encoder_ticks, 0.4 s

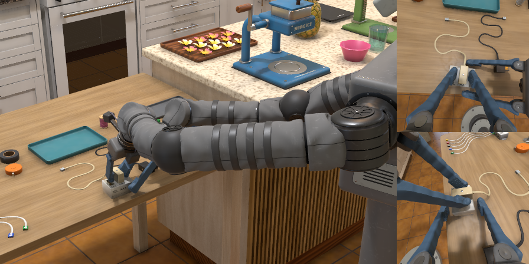R joints 57 -8 -30 31 -135 64 -79, 736 119 28, 28 71 -64, 93 -37 0, 76. L joints 81 28 -97 69 -123 57 -168, 747 142 59, 46 -19 -87, -37 -93 0, 30. Camera -322 1358 1009, 49 -74 -46, -84 -55 0
2692,1954,1711,2404,513,2781,1152,76,2964,2364,942,2838,653,2696,137,30

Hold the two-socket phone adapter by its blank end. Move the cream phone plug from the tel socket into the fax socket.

2639,2028,1700,2610,450,2880,1233,76,3016,2413,937,2932,645,2745,160,30
